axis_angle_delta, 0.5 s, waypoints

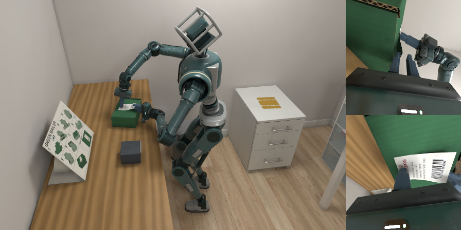R 557 3 97, 19 16 -97, -98 -3 -20, 0. L 453 21 106, 88 -47 0, 1 0 100, 18. Base. Camera 14 1567 1119, 10 -82 -56, -99 -11 -1

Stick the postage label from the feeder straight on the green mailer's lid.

right position: -2.5 -0.2 1.1; rotation: -0.25 0.95 0.21 0.2
left position: -3.2 9.8 3.7; rotation: -0.24 -0.97 -0.06 0.5; gripper: 4.9
